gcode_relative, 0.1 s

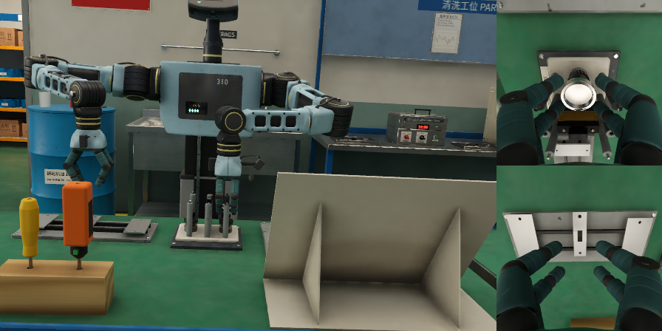R 389 -294 126, 0 0 -100, 0 100 0, 39, tips 18 -28 131, 19 27 131, -19 27 131, -19 -27 131. L 429 64 82, 0 0 -100, 100 -1 0, 37, tips 19 26 131, 19 -26 131, -19 -26 132, -19 26 131. Base. Camera 1563 62 415, -98 4 -19, 4 100 5

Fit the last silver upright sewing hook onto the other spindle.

T1 G91 G1 X0.0 Y0.0 Z0.0 A0.0 B0.0 C0.0 S39.2
T2 G91 G1 X0.3 Y1.4 Z12.0 A0.0 B0.0 C0.0 S41.4
